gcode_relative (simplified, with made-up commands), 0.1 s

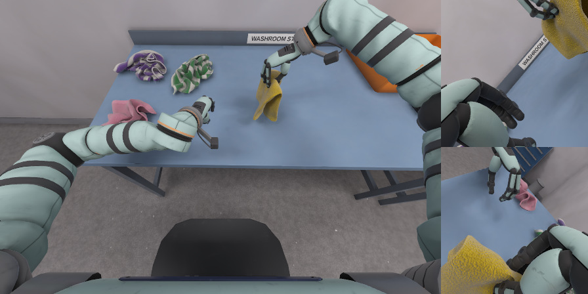R 587 -157 957, 1 2 -100, 6 100 2, 5, tips 13 24 104, 18 40 105, 3 41 106. L 504 36 904, 40 -12 -91, -87 24 -42, 23, tips 13 -21 104, 18 -57 105, 3 -56 105. Base. Head 0 49. Camera 180 0 1273, 48 0 -88, 0 -100 0

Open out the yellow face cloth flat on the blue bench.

T1 G91 G1 X1.0 Y-2.2 Z5.2 A0.9 B-0.2 C-2.4 S0.0
T2 G91 G1 X0.0 Y0.0 Z0.0 A0.0 B0.0 C0.0 S22.9
